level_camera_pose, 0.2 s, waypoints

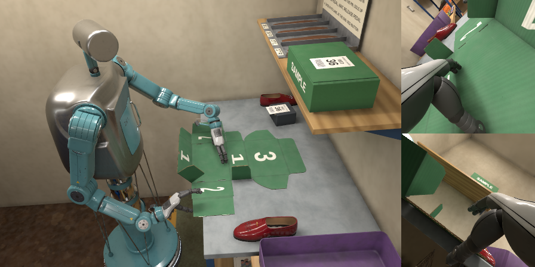R -111 1024 907, 89 38 26, 36 -93 11, 96, tips 15 -12 123, 21 104 125, 4 106 126. L 4 1054 1236, 2 100 -2, -28 3 96, 96, tips 15 37 105, 21 -130 107, 4 -130 108. Base. Camera 1901, -5 60 80, 100 8 0
R472756477589538526536407511096t500500500i500500500m500500500 L501764559502600498472503596096t500500500i500500500m500500500 B500500500

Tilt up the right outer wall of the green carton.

R477754477i500502500 L500767559500600499473501596096t495492506i500500499m500505504
